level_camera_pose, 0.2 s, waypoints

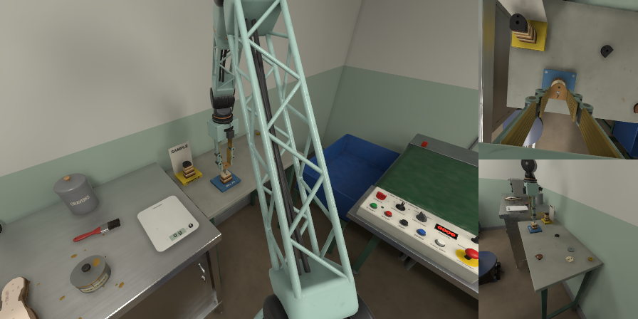R -72 641 825, 0 100 0, 75 0 66, 46. Camera 779, 0 60 80, 100 0 0
R482660456500600500575500566046

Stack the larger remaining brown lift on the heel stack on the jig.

R482663456500600500575500566038
